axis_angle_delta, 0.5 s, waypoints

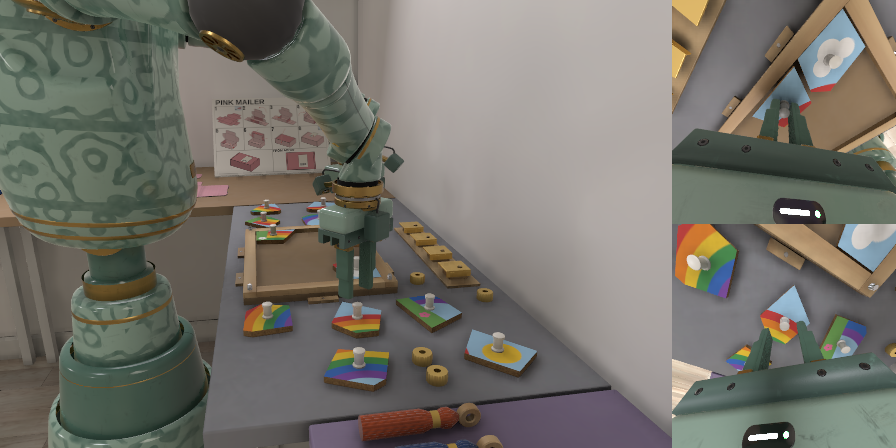R 395 -256 62, -2 0 -100, 76 65 -1, 36. L 438 -18 73, -2 0 -100, -87 -50 2, 14. Base. Camera 266 -912 357, 15 95 -29, 99 -16 -1

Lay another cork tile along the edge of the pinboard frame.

right position: 0.1 -0.3 -0.6; rotation: -0.92 -0.40 -0.05 0.2
left position: -0.2 -0.6 -1.2; rotation: -0.18 -0.32 -0.93 1.4; gripper: 0.0
